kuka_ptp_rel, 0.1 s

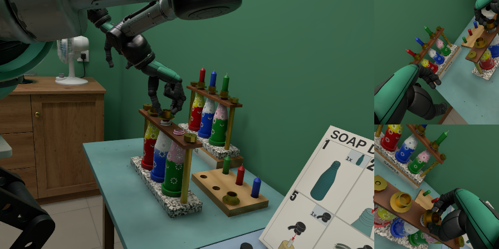R joints 113 41 -112 127 57 -91 102, 437 -130 228, 1 -16 -99, 95 -29 6, 21, tips 15 30 124, 23 66 125, 6 65 125, -10 42 56, -22 42 50. L joints 119 66 -107 116 94 -54 12, 477 170 306, 1 0 -100, -77 64 -1, 39, tips 15 -20 125, 24 -74 125, 6 -74 125, -10 -41 66, -22 -39 59. Torso joints 296. Base. Camera -54 -694 435, 68 67 -31, 72 -69 9

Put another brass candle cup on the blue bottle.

R: PTP_REL {A1 -0.25, A2 -0.06, A3 -0.17, A4 -0.02, A5 -0.32, A6 0.08, A7 0.18}
R: GRIP(6.1)
